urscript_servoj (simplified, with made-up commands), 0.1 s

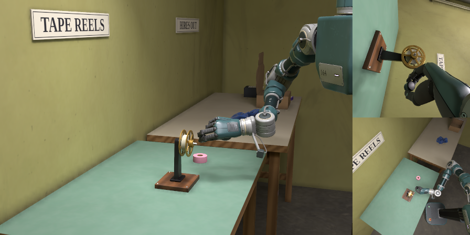R joints -4 63 -54 126 -58 -72 47, 415 -282 143, 62 -68 -39, 79 55 29, 16, tips 15 32 124, 24 63 125, 6 62 125, -10 43 56, -22 42 51. Torso joints 859. Base. Camera 762 1197 541, -16 -97 -21, -99 16 0
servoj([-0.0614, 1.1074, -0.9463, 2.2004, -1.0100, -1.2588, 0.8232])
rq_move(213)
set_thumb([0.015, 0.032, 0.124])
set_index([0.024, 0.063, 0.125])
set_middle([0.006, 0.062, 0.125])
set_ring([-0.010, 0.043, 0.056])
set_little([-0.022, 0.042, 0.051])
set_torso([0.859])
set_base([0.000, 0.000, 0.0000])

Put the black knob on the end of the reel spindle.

servoj([-0.0437, 1.0487, -1.0043, 2.1834, -1.1345, -1.2162, 0.6884])
rq_move(252)
set_thumb([0.016, 0.045, 0.120])
set_index([0.022, 0.056, 0.123])
set_middle([0.005, 0.056, 0.123])
set_little([-0.021, 0.042, 0.051])
set_base([0.000, 0.000, -0.0001])
